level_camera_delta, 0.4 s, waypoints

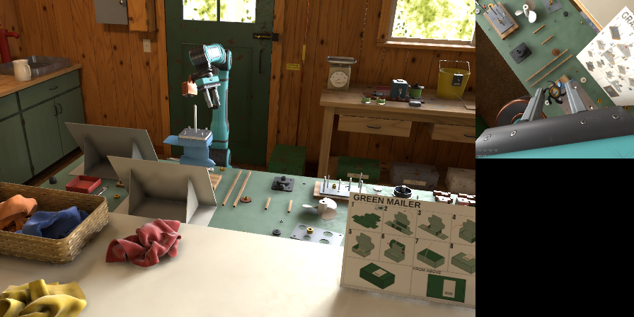R -98 567 1847, 29 91 -31, -62 -7 -78, 41. Base. Camera 967, 1 41 91, 100 -2 0

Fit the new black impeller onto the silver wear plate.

R434462494499506494491 B500500500
